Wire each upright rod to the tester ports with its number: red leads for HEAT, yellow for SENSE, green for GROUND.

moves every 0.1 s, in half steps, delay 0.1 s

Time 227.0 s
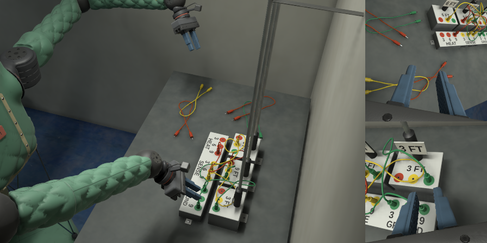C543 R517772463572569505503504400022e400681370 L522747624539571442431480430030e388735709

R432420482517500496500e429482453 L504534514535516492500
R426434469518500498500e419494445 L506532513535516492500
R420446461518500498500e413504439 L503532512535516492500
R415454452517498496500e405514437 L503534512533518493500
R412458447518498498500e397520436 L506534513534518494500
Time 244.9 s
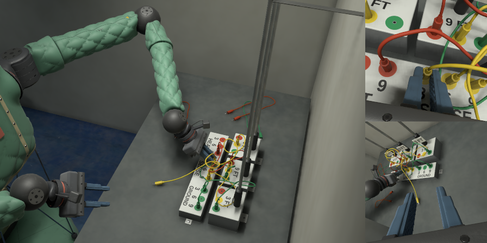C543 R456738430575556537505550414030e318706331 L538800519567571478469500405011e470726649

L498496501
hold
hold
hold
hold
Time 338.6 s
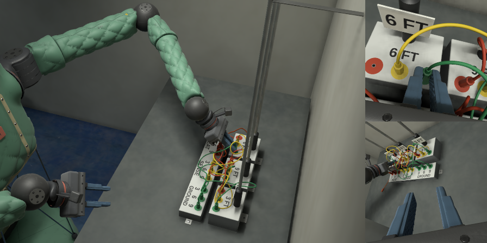C543 R456738430575556537505550413030e317706331 L557793529567571479469501405011e467723652

hold
L497494499499502498511
hold
hold
hold
hold
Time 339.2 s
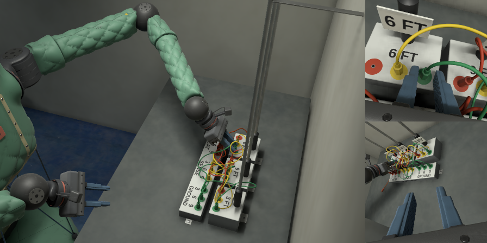C543 R456737430575556537505550413030e317706331 L557792528568570478468501405022e467723652

L495494503
L487486506
L475474509
L464462511
L453446516502500503500e485478517
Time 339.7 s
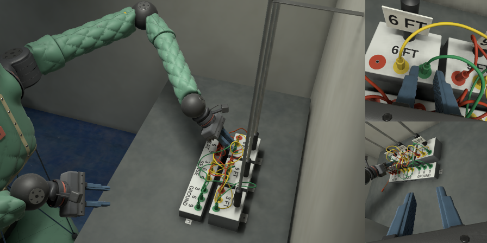C543 R456737430575556537505550413030e317706331 L552787530568570478468500405022e465722656

L445434518507502507500e484464512
L445428518515504512500e487458509
L445422518520506516508e489454502
L450424522525508520500e492450495
L457428533528508525500e495450489
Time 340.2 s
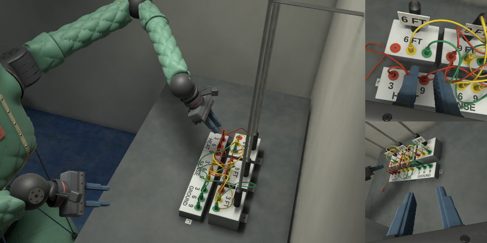C543 R456737430575556537505550413030e317706331 L538768535558580486463510407030e459710660

L467442545527510528500
L478458559527510528500
L491476579527510528500
L502490592526512529500e489492509
L506498598524512530500e489496512
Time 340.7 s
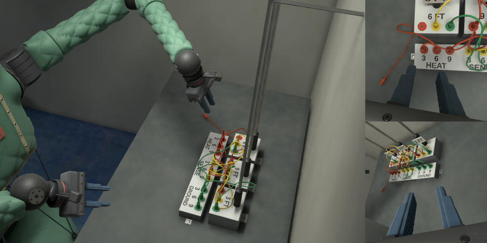C543 R456738430575556537505550414030e317706331 L534759553535594503450521416030e455704663

L505500601524512530500e492500510
L504508592521512529500e499504503
L505520585522512531500e505506497
L505538575521512532500e515510486
L504552562518512531500
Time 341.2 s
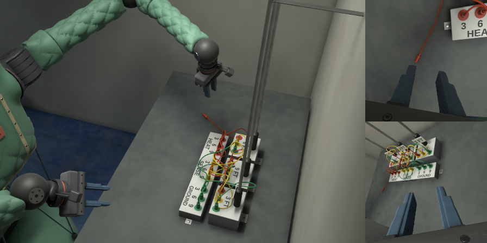C543 R456737430575556537505550413030e317706331 L536764577508598520434520427030e453705666

L502568548518512531500
L502582539519512533500
L501586531516512532500
L500586526513512532500e542522454
L499570520510510527500
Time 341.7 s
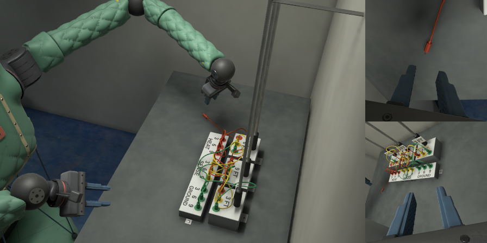C543 R456738430575556537505550413030e317706331 L537787588481592535422508438030e461711658

L498554516509508521500
L498538508505504516500
L498522504504502509500
L498506501502502503500
hold
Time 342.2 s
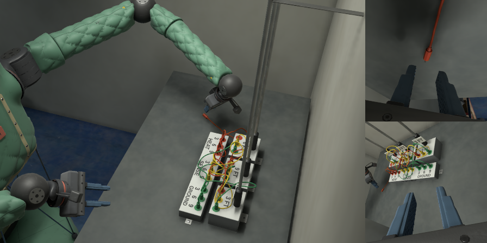C543 R456737430575556537505550413030e317706331 L537797590471587541419500442030e465714653

L500498500500500500500
L500498500
hold
L497502502504500502500
L494510506506500506500
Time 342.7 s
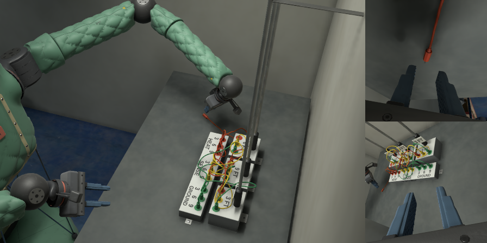C543 R456737430575556537505550413030e317706331 L537797590470586542419500442030e466715653

L491522508513500509500
L489530512518498513500
L488536515520498513500
L490538514519500514500
L492530510515500512500e527514457
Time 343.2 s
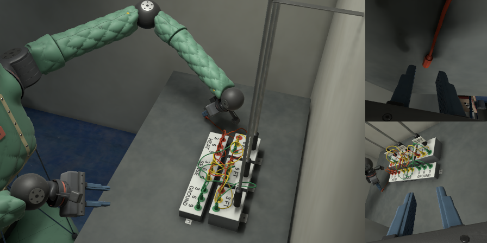C543 R456738430575556537505550413030e317705331 L535806593460575553419500441030e471718646

L493522507509500506500
L495512503506500501500
L497506502
L498500501500500500500
L498498501
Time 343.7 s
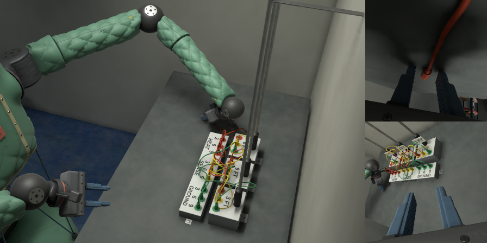C543 R456737430575556537505550413030e317706331 L534810594458571557419500441030e472719643

hold
L498498501500500500470
hold
hold
hold
hold
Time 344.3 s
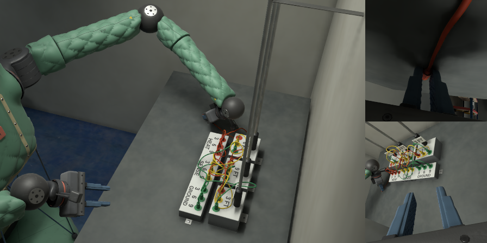C543 R456737430575556537505550413030e317706331 L534811594458571557419500441011e472719643

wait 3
L498488501
L498478501499500498500
L497464499498500494500
L497454499497498488500
L499440498493496481500
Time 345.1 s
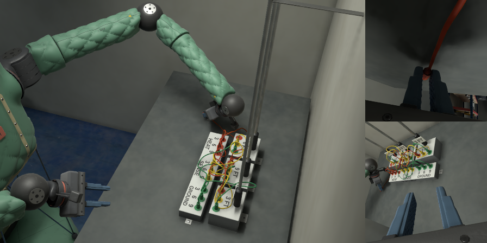C543 R456738430575556537505550413030e317706331 L534805594460573556419502441011e470716646

L501430497491496475500
L500426493489496469500e473468532
L500424488487494465500
L499424487486492466500
L500424486484492468500
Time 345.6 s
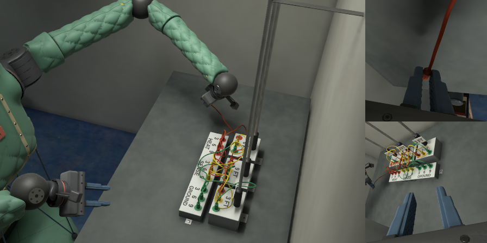C543 R456737430575556537505550413030e317706331 L534786592480586547425517436011e460708658

L502424484483492466500
L502426484483492466500e472484527
L503430482481492467500e472486527
L503434475479492468500
L503450465478492469500
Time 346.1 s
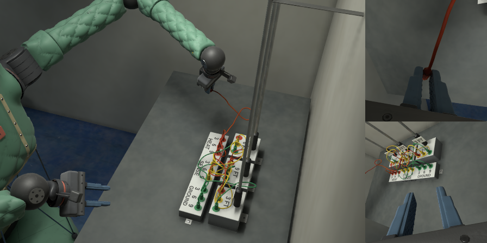C543 R456737430575556537505550413030e317705331 L535767587506595531438528427011e450705668

L506466453478492469500
L508482442478492469500
L511494431476492470500
L510500427474492471500e513504487
L512504426473492472500e513504487
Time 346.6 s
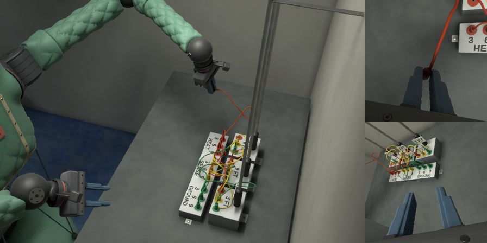C543 R456738430575556537505550413030e317705331 L538761572532594512452527416011e449706670

L512508433473492472500
L513514439471492473500
L521522451471494473500
L524530463472494475500
L528540477470494476500
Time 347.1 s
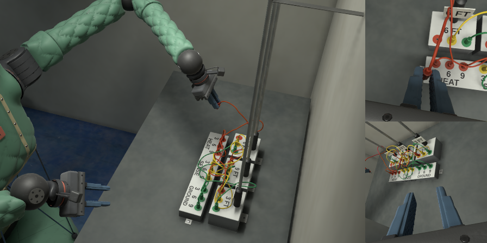C543 R456737430575556537505550413030e317706331 L543766555554584492464514408011e451712670

L531548485473496480500e503538508
L528544492478498484500e506532501
L525536494485498488500e509528496
L516526495491498494500e510516494
L509516496
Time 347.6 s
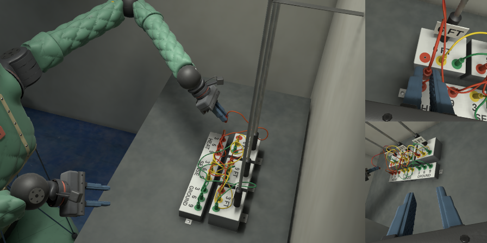C543 R456738430575556537505550413030e317706331 L550777551566572478468500405011e451720672

L502504499499500498500
L498498501
L498496501
hold
L500498500
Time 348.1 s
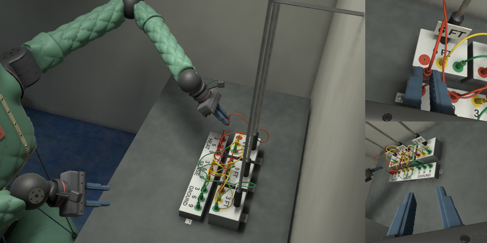C543 R456737430575556537505550413030e317706331 L551779551567571477468500405011e451720671

L506500498
L514506496
L523512492
L533518488501500497500
L537520488
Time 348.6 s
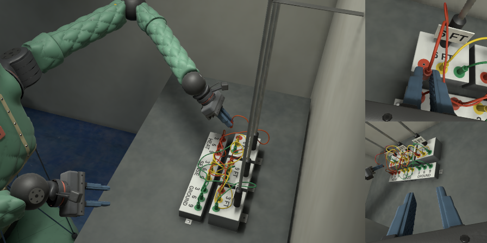C543 R456737430575556537505550413030e317705331 L557782549567570478468500405011e455721668

L536522489e529502467
L528520492
L515514493501500497500
L506510498
L500506500
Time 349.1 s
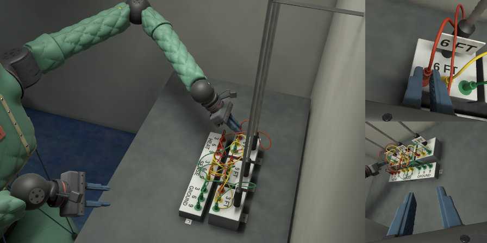C543 R456738430575556537505550413030e317706331 L563788547568570478468501405011e459722663

L498506501
L498508501
L498510501
L497510499
L498516501
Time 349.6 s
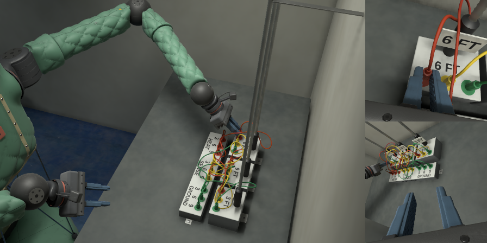C543 R456737430575556537505550413030e317706331 L563791547568570478468501405011e459724663

L500516500499500503500
L500514500500500504500
L500516500502500503500
L500522500503500505500
L500528500503500508500e516502480
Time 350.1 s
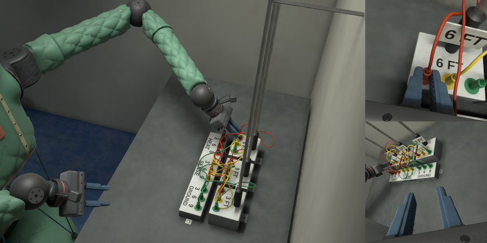C543 R456737430575556537505550413030e317705331 L563793547568570478468501405011e460725662

L500530500e514498481
hold
hold
hold
L500518500500500504500
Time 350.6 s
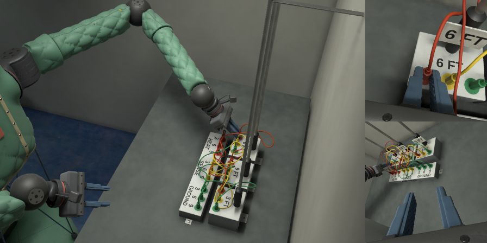C543 R456738430575556537505550414030e318705331 L563793547568570478469501405011e460724662

L500506500499500503500
L500500500500502500500
L500494500
L500494500499500498500
L500496500
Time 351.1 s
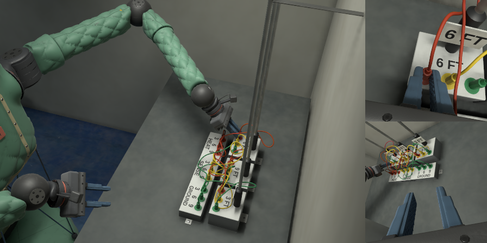C543 R456738430575556537505550413030e317706331 L563793547567571478468500405011e460724663

hold
hold
hold
L500496500500500500511
hold
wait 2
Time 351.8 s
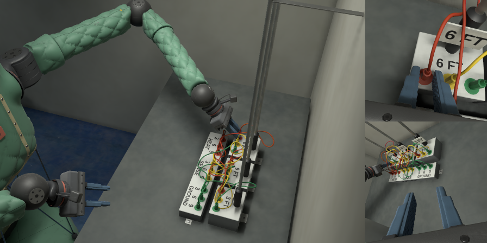C543 R456737430575556537505550413030e317706331 L564793547567571478468500405022e460724663

R502500503499500498492 L494492502
R509506511497502499500 L486484504
R521514522494504502500 L472470508
R534524535492506503500 L455456515
R549534550488508503500 L445438521497502499500e468482532
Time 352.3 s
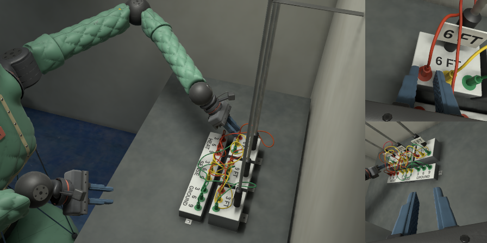C543 R460740433575557533503547412022e327701332 L559788548567570478468501405022e456723667

R561542558485512503500e638438537 L437424521496504500500
R567548564483512504500 L437416521492506503500
R568550566482512505500 L442412521487508506500
R570550564482512505500e657464568 L446412527484510505508
R568548561483512504500e648470576 L451422539484510505500
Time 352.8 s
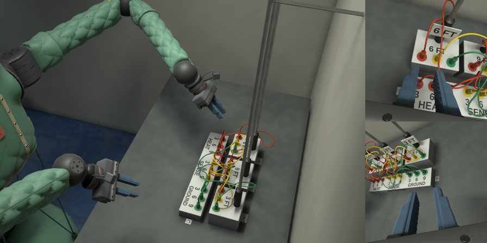C543 R478753450575564517492533406022e365687345 L544767554565570469464492407022e441720681

R567548564483512504500e647478584 L454432558484510505500
R567548564483512504500e642486592 L463448579484512505500
R569550563483512506500e635492599 L466458591484512505500
R568548561483512506500e625498603 L469464596484510505500
R565550560484512505500e620504609 L467462597484510505500
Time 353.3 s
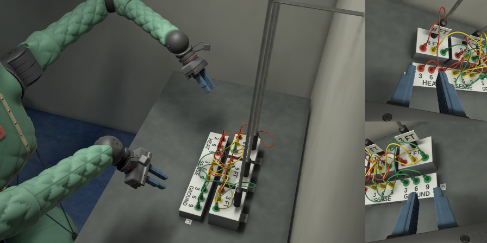C543 R500769469572569496479515403022e401682370 L532752577557567451455476414030e418728698

R562550555483512504500e609512606 L467460597484512505500
R552550548484512505500e594516601 L469460596485512507500
R540546536486510504500 L471456595485510507500
R524532523489506502500 L470452590487510506500
R511522510494504502500 L469450589487512506500
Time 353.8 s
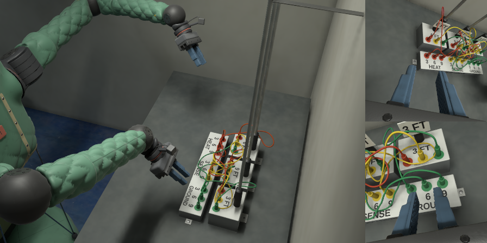C543 R513781481568570480470502405022e422685393 L525743601548562438449462423030e397739707

R501514502 L472458582486512504500
L477476567486510504500
R499498498 L482494550489508505500
L490506525493506504500
L497508509497504502500
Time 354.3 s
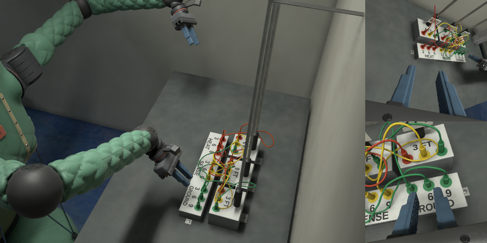C543 R514784482567570478469500405022e424686395 L519736620539556427444452433030e388743709

L498504501
hold
hold
hold
hold
L496496498
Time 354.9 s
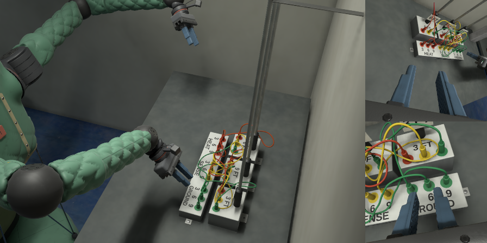C543 R514784482567570478469500405022e424686394 L520738621538556426444450434030e387743709

L495496496
L495496496
hold
hold
R501502497
R504508495
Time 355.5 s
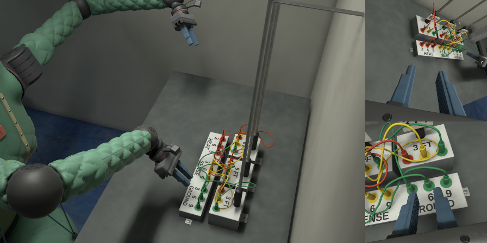C543 R514785482567570478469500405022e424687394 L519738621538556426443450434030e387743709

R508518495e516516514
R513526494 Le508502497
R518532491500502500500
R521534489
R522532490500500500500
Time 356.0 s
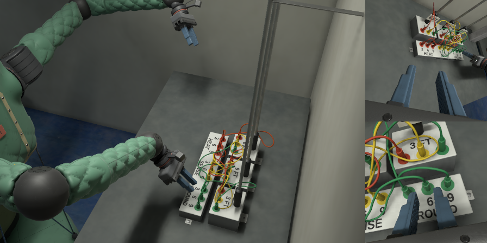C543 R519792480567571477468500405022e427692396 L519738621538556426444450434030e388744709

R519526493
R515520493500500500500
R513514494
R509508496e511512514
R505504497
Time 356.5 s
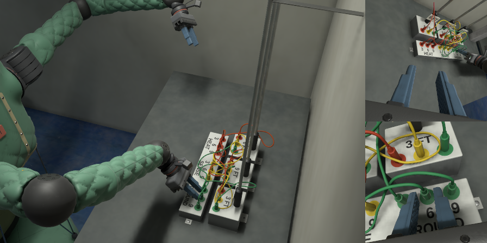C543 R523798478567571477468500405022e429696396 L519738621538556426444450434030e388745709

hold
hold
R496496498500500500477
hold
hold
hold
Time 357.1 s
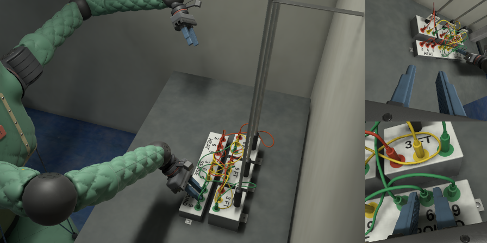C543 R524799478567571477468499405012e429696397 L519738621538556426444450434030e388745709

hold
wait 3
R498504501501500502500
R500512500502500503500
R499516498502500503500
R499520498503500505500
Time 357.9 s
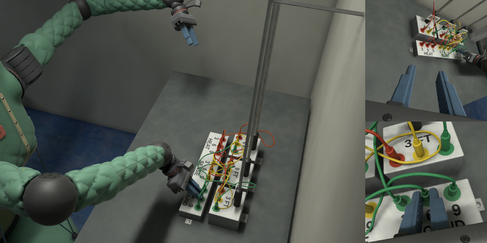C543 R524799478566571477468499405011e430697397 L519738621538556426443450434030e388745709

R499528498
R501534497503500508500
R501534497
hold
hold
